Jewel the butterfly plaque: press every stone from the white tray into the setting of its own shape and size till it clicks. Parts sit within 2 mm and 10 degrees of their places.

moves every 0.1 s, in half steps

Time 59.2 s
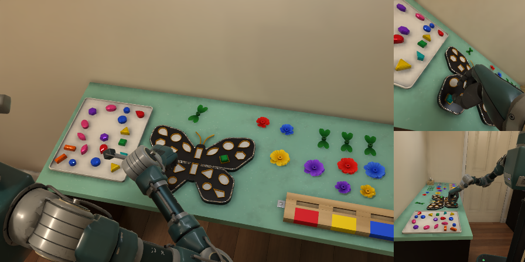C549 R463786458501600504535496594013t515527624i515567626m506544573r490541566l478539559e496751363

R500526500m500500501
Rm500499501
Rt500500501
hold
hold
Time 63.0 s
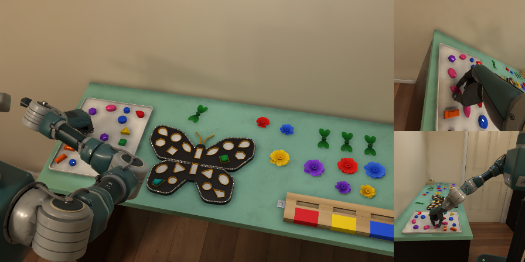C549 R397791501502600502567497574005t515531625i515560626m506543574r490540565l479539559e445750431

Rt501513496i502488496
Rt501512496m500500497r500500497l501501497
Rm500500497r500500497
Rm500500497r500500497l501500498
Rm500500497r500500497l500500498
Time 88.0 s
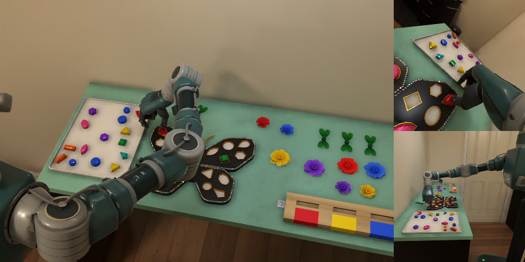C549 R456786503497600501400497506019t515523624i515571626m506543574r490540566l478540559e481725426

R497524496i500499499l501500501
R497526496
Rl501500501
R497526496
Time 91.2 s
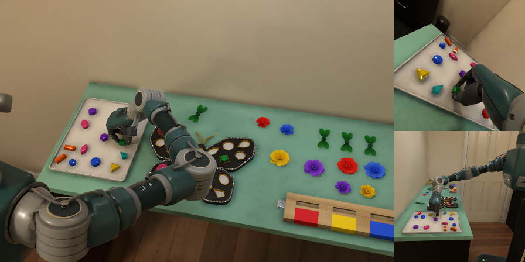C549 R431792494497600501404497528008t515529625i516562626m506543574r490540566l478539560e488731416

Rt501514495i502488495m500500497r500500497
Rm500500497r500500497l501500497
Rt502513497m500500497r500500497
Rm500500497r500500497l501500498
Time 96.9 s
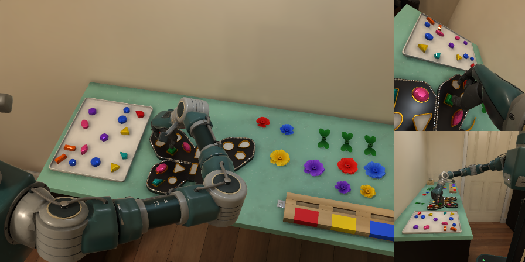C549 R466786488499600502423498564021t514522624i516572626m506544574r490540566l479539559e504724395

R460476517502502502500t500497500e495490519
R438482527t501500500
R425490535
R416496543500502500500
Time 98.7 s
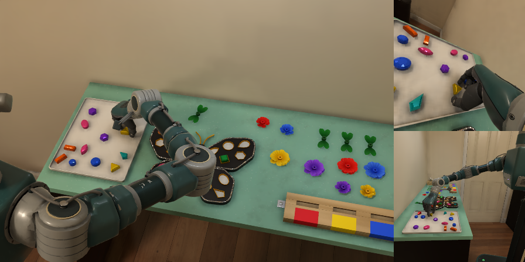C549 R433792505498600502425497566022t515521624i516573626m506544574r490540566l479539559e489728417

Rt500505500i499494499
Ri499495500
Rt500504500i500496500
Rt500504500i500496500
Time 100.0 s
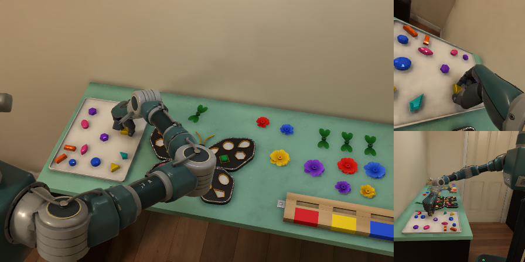C549 R433792505498600502425497566012t515527624i516564625m506544569r490540561l479539555e489728417

R498500498
R498498498m500500497r500501497l500501498
R498484498
R502468498500504500500m500500497r500501498l500501498
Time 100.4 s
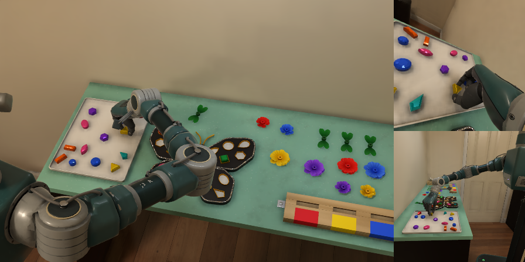C549 R433790505498600502425497566012t515527624i516565625m506544566r490541558l479540553e489728417

R518460485500510500500
R537462469500516500500m500501498r500501499l500501499
R559472455500520500500e549476445
R576484446500520500500e553478430
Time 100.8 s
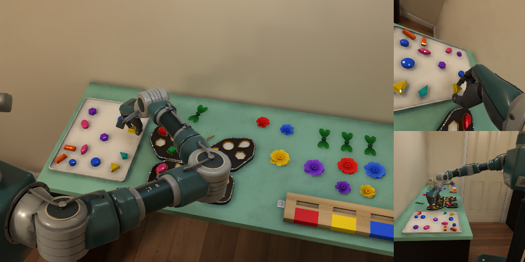C549 R443783498498600503434497575012t515527624i516565625m506545563r490542557l478541551e497723410

R585494440500518500500r499501499
R586498436500518500500
R586500436500520500500
R586500436498520500500
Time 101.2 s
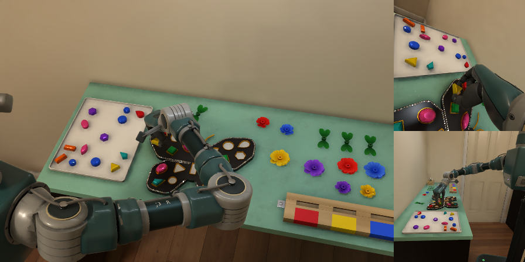C549 R460783486499600504444496583012t515527624i516565625m506545563r490542556l478542551e507720391

R588500436498520500500e528478416
R589498438500520498500
R587498438500518498500
R586500436500518500500
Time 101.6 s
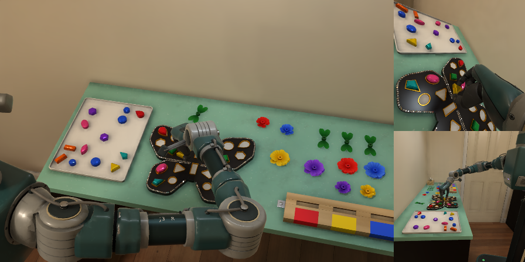C549 R482783471499600503458497591012t515527624i516565625m506545563r490542556l478542551e512716373

R583502441500520500500
R576506446500520500500
R556510460498516500500
R536514471498514498500
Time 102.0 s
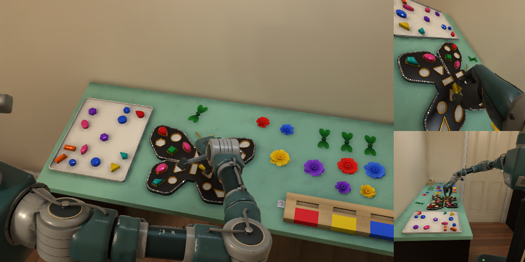C549 R496784461499600503469497595012t515527624i516565625m506545563r490542556l478542551e513714359

R516516487500508498500
R501516496
R498512500
R498508500
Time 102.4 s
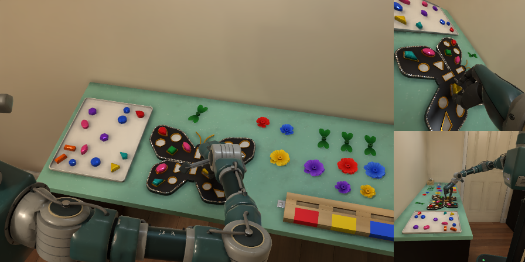C549 R498787460500600503473497596012t515527624i516565625m506545563r490542556l478542551e512714358

hold
R496500499
hold
hold
R496502499
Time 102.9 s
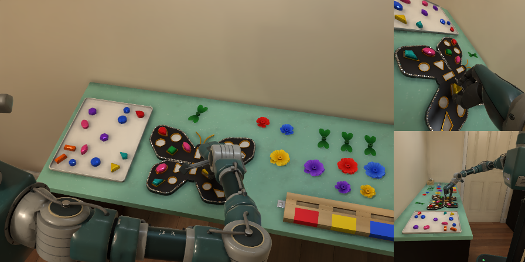C549 R498788460500600503473497596012t515527624i516565625m506545563r490542556l478542551e512714358

R496506499t503511497l500500499
R496508499
R496508501
R496506499
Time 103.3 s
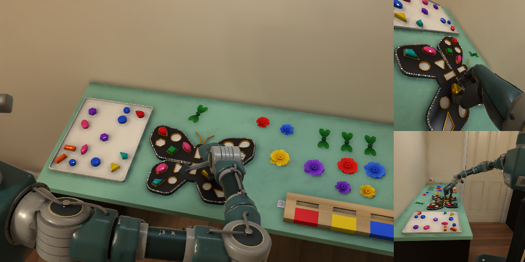C549 R498790460500600503473497596012t516528624i516565625m506545563r490543556l478542551e512715358

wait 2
R496500499t500508498i500492498
Rt500503500i500497500
Rt500499500i500501500
R498498498t501499500i501501500
Rt501498500i501502500
R498496500t500498500i500502500
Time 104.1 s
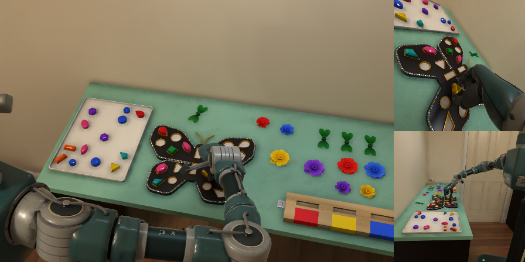C549 R498790459500600503473497596015t516526624i516567625m506545563r490543556l478542551e512715358

R498486500t500498500
R496476501i500502500m500499504r500498502l500499501
R494476511t500498500i500502500m500500506r500498506l501498505
R492482524t499498500m500500506r500500505l501499504
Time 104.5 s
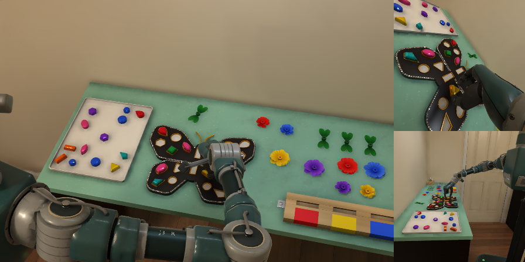C549 R498786460500600503473497596018t516524624i516570625m506544567r490541558l478540552e512714358

R489490532i499501500m500500506r500500503l501499506e502500532
R488498535i499501500m500499504r500500502
R492506522m500499503r500500502l500499504
R495512507m500500502r500500502l500500502
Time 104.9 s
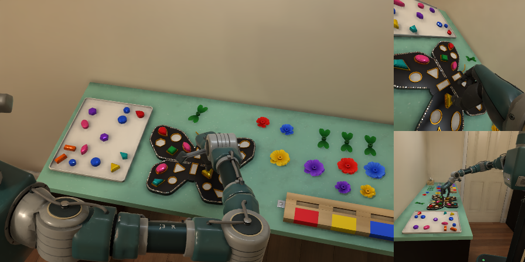C549 R496786467500600503473497596020t515523624i515571625m506543573r490541563l478539558e513715365

R498514498r500500502
R497520496r500500502
R498524498t500500501
R498524498r500499501
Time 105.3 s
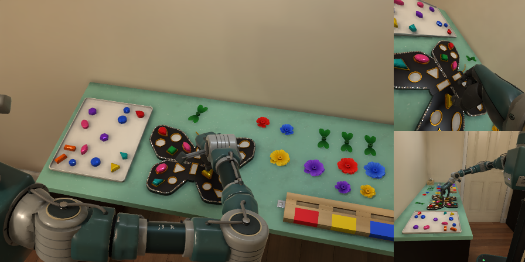C549 R496786467500600503473497596020t515522624i515572625m506544574r490541565l478539559e512715365

R497524496
R497526494500500502500t499501501
hold
hold
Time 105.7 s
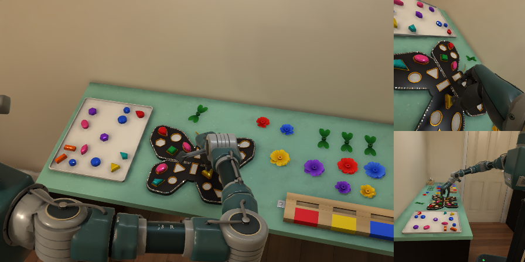C549 R496786467500600503473497596020t515522624i515572625m506544574r490540566l478539559e512715366

R497508496t500502500i500497500
R493490497502502500500
R474480503502508500500t501506499i501493499m500500499r500500499l501500499
R450476507502512500500t501511498i501489498m500500497r500500497l501500497
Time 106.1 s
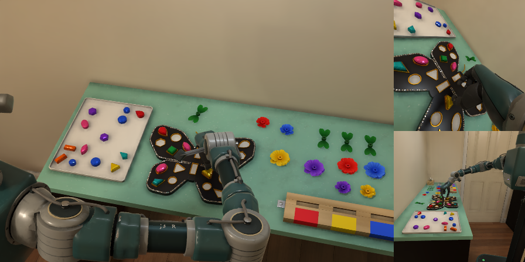C549 R495785468500600502476498597016t515525624i515568625m506544573r490540565l478539559e513715365

R425484511502514500500t501511498i501490498m500500497
R412490517502516500500t499497501i499504501m500500502r500500502l500500501
R402496519500516500500t499493502m500500502r500500502l500500502
R398500520500516500500m500500502r500500502e491524550
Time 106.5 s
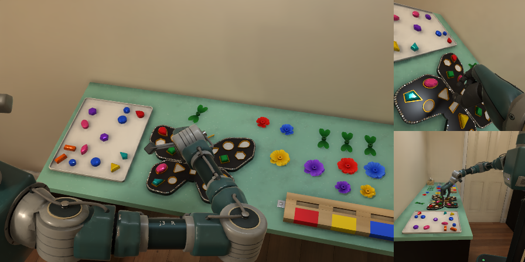C549 R477782471500600503487497599011t515528624i515566625m506543573r490540565l479539559e512718371

R396500522500516500500m500500501l500500501
R396498522500514500500
R396500520500514500500
R398500520500516500500
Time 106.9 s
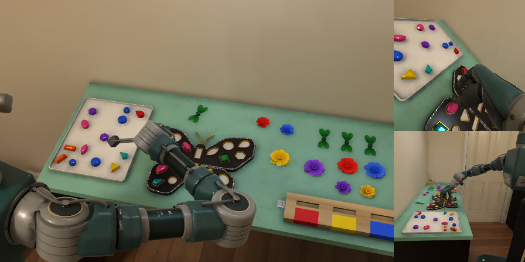C549 R458782475500600503496497600015t515526625i515568625m506543574r490540566l478539560e507725385

R402504519500516500500
R412508517500514500500e457534570
R433514514500512500500
R455522508502512498500
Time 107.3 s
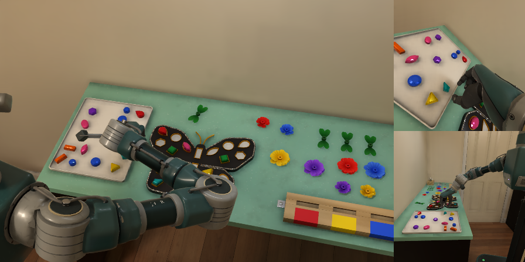C549 R437784480500600503509497600015t515526625i515568625m506544574r490540566l478539560e499733399

R476530502
R492532501500502500500
R500528500
R498520498
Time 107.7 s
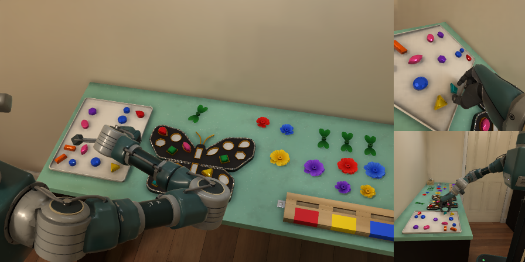C549 R435790480501600503512497599015t515526625i515568625m506544574r490540566l478539560e495738401

R498510498
hold
hold
Rt500507500i500495500
hold
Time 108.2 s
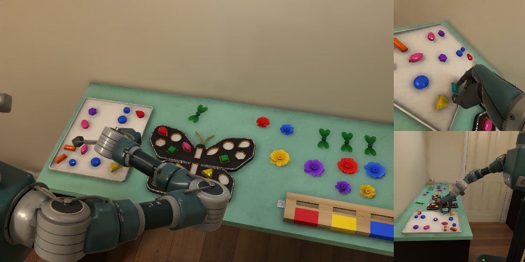C549 R435791480501600503512497599015t515526625i515568625m506543574r490540566l478539560e495738400

Rt500507500i500494500
Rt500506500i500494500
Rt501506500i501494500
Rt501504499i501497499
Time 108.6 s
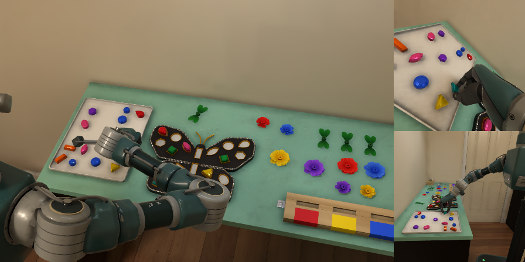C549 R435791480501600503512497599005t515533625i515562626m506543574r490540566l478539560e495738400

Rt501508497i501493497m500500498r500501499l501500499
Rt501512496i501489496m500500497r500500497l501500497
Rt501512496i502488496m500500497r500500497
Rt501513496m500500497r500500497l501500497
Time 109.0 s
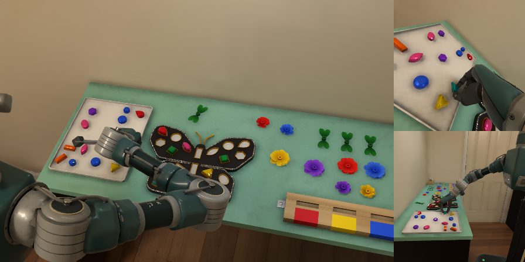C549 R435792480501600503512497599003t515534625i515561625m506544571r490540563l479539557e495738400

Rm500500497r500500497
Rt501508498i501491498m500500497r500500497l501500498
Rt500505499i500494499m500500497r500500497l500500498
R498492498m500500497r500501498l500501498
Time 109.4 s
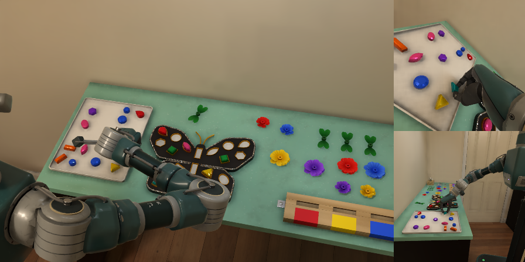C549 R435792480501600503512497599004t515534625i516561626m507544568r490540560l479539554e495738400

R498476498t501506498i501494498
R507464495r500502500l500501500
R526462483e525470481
R548468473e537464459
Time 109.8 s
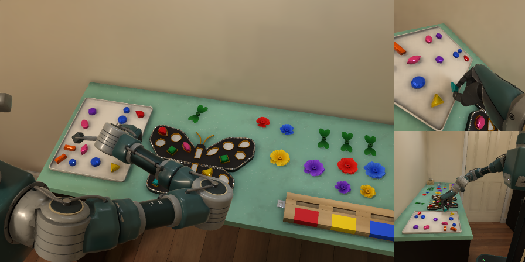C549 R437785479501600503512497599004t515533624i516561626m507544566r490542559l479540554e498735399

R566478462500502500500
R578488456
R583496453
R585500453
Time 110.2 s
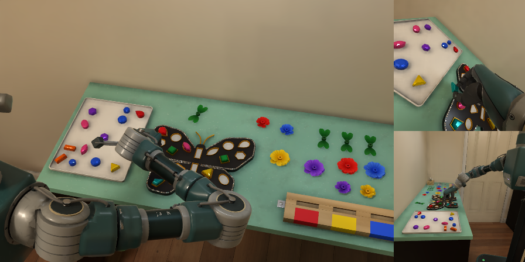C549 R454782470501600503513497599004t515533624i516561626m507544566r490542559l479541554e507728383

R585500453500502500500
R585498453e521456413
R585498453e514454418
R585498453498502498500e510456419
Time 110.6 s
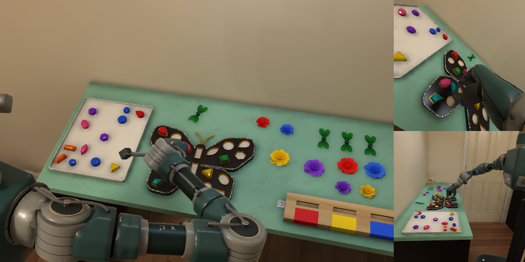C549 R473782460501600503514497599004t515533624i516561626m507544566r490542559l479541554e511720364

R585500453
R585500453500502500500
R587500452
R583500453500502500500
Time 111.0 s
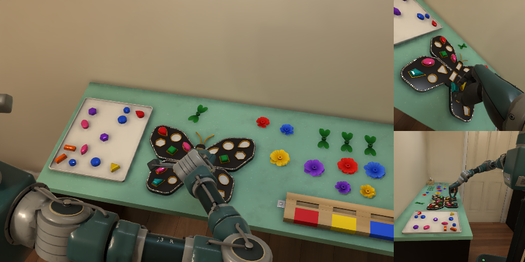C549 R489782451501600503515497599004t515533624i516561626m507544566r490542559l479541554e512711348

R578502456
R563508465
R545512476500502500500
R524516486
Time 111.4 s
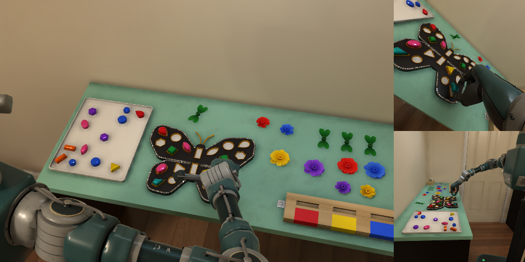C549 R506784442501600502516497599004t515533624i516561626m507544566r490542559l479541554e510707340

R509516492
R500514498500500498500
R496510501
hold
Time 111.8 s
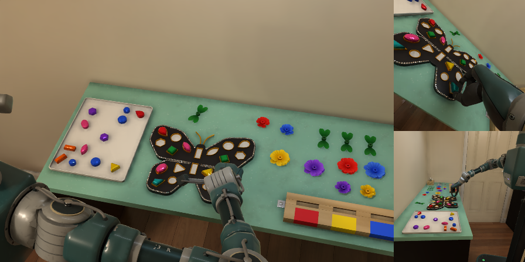C549 R507787441501600502516498599004t515533624i516561626m507544566r490542559l479541554e510708340

hold
hold
R498502498
R498506500
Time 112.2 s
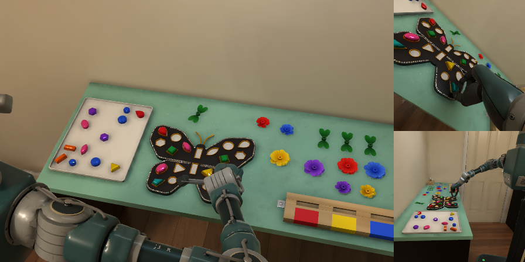C549 R507788441501600502516497599004t515533624i516561626m507544566r490542559l479541554e510708340

R496510501
R496510501502498500500
hold
R498502498500500500500
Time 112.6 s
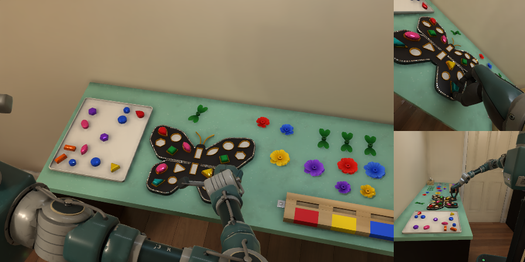C549 R507789441501600503515497599004t515533624i516561626m507544566r490542559l479541554e510708341

Rt501507498i501493498m500500501
Rt501508498i501492498m500501500r499500499l500500499
Rt501507498i501493498m500500499r500500499
R498500498t500502500i500498500m500500499l501500500
Rt500499500i500501500r500500501l500500501
Rt500499500i500501500r500500501
R498498498t500498500i500502500
Rt500497500i500502500
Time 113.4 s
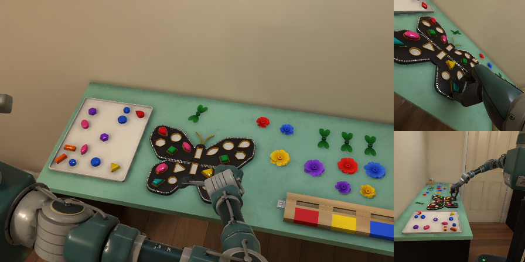C549 R507789441501600503516497599007t515532625i516563626m507544565r490542559l478541554e510708341

R496494501t500496500i500504500
R496486501t500496500m500500501
R496478501m500499505r500500502l500500502
R497478509r500500503l500500503
